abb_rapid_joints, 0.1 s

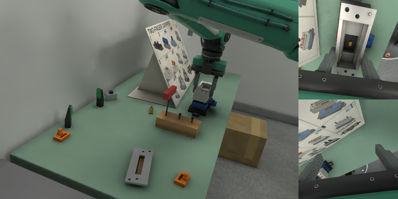R joints 96 27 -83 82 -86 100 -124, 658 -126 1029, 0 0 -100, 0 -100 0, 110. L joints 103 33 -114 122 90 -71 17, 451 106 872, 0 1 -100, -95 -33 -1, 50. Torso joints 577. Camera 27 927 1217, 58 -71 -41, -74 -67 12
T_ROB_R: MoveAbsJ [95.6,27.4,-83.2,82.5,-86.2,99.9,-124.3], vmax, fine, tool0;
T_ROB_R: g_MoveTo 110.0;
T_ROB_L: MoveAbsJ [103.2,32.6,-114.0,122.5,90.1,-70.6,16.6], vmax, fine, tool0;
T_ROB_L: g_MoveTo 49.7;
Set_torso [577.0];

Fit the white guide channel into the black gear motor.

T_ROB_L: MoveAbsJ [102.7,32.5,-114.2,122.4,89.5,-70.3,16.8], vmax, fine, tool0;
T_ROB_L: g_MoveTo 39.7;
